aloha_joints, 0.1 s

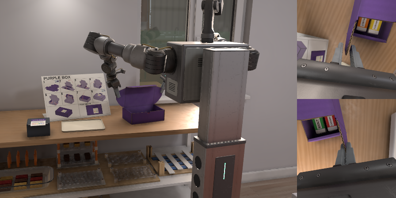R joints 101 8 -123 68 -40 23 -115, 667 -40 168, 13 37 -92, 98 8 17, 2. L joints 104 38 -124 85 -43 16 -124, 639 277 165, 20 -32 -93, -98 -10 -18, 19. Torso joints 759. Base. Camera -1328 832 647, 90 -35 -24, -36 -93 3
[1.812, 0.661, -2.156, 1.479, -0.758, 0.281, -2.159, 0.17, 1.756, 0.140, -2.140, 1.184, -0.692, 0.401, -2.009, 0.02, 0.759, 0.000, 0.000, 0.000]

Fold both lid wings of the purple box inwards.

[1.809, 0.674, -2.146, 1.504, -0.755, 0.250, -2.122, 0.00, 1.762, 0.136, -2.133, 1.213, -0.709, 0.344, -1.961, 0.00, 0.759, 0.000, 0.000, 0.000]
